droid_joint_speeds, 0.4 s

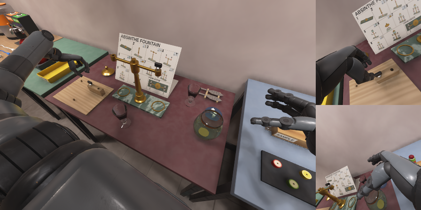R joints -8 69 9 138 -108 30 -101, 448 -95 330, 22 91 -34, 97 -21 7, 96, tips 17 -13 122, 29 106 123, 6 107 125, -18 107 121. L joints -16 79 24 64 106 -67 -32, 401 728 149, 2 -19 -98, -100 -7 -1, 27, tips 17 -25 123, 25 -68 124, 6 -69 124, -13 -40 67. Torso joints 571. Camera 115 41 600, 53 33 -78, 53 -85 0

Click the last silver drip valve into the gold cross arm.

[0.00, 0.00, 0.00, 0.00, 0.00, 0.00, 0.00, 0.00, 0.000, 0.000, 0.000, 0.000, 0.000, 0.000, 0.000, 0.000, 0.000, 0.000, 0.000, 0.000, 0.36, -0.03, -0.23, -0.35, -0.06, -0.08, -0.20, 0.72, 0.000, 0.000, 0.000, 0.000, 0.000, 0.000, 0.000, 0.000, 0.000, 0.000, 0.000, 0.000, 0.000]
